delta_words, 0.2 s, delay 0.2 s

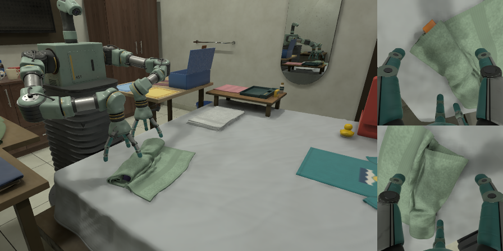R -278 493 917, 11 99 -5, -89 12 45, 142, tips 0 -82 147, 71 41 146, -72 41 147. L -217 495 1119, 9 100 -3, 93 -9 -34, 142, tips 0 82 147, 72 -41 146, -71 -41 147. Base. Camera 597, 0 37 93, 100 0 0

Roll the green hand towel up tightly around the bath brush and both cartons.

R right 1 down 36 away 8 tipnear 1 ccw 5 tipright 1t500500500i500500500m499499500 L left 3 down 37 near 1 ccw 15 tipleft 1t500500500i500500500m500500500 B500500500
